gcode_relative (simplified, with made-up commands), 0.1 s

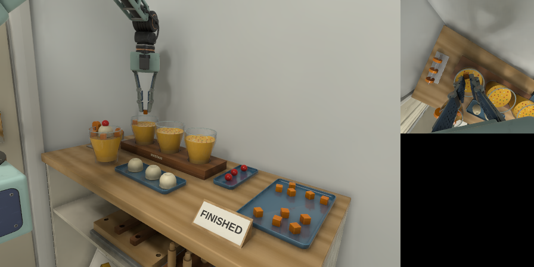R 594 264 156, 1 1 -100, 71 -70 0, 15. Base. Camera -2 -445 298, 77 59 -25, 62 -78 6

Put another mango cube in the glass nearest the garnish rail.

G91 G1 X0.1 Y0.1 Z-6.9 A0.0 B0.0 C0.0 S13.0
